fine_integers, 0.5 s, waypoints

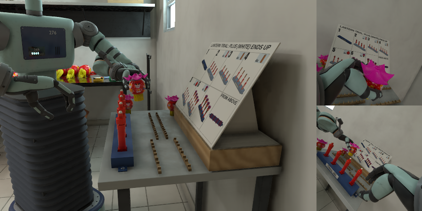R 622 -247 957, -2 45 -89, 47 79 39, 30, tips 13 18 105, 18 60 105, 4 61 105. L 588 53 964, 73 -52 -44, -62 -78 -10, 51, tips 13 -7 105, 18 -70 106, 3 -70 105. Base. Camera 1096 -492 1107, -58 76 -28, 79 61 0
62231,-24738,95725,-7096,-28496,-6686,3049,1303,1755,10454,1806,6047,10535,391,6083,10541,58765,5279,96388,22965,-8834,14875,5055,1262,-687,10469,1758,-7018,10554,308,-6987,10506,0,0,0

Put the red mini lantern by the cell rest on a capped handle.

62221,-24789,95721,-7090,-28491,-6695,3031,1312,1705,10458,1805,5995,10535,393,6041,10537,64753,-6752,99943,22530,-8502,14057,3554,1300,-1861,10427,1705,-6300,10525,356,-6575,10514,3,-3,-1
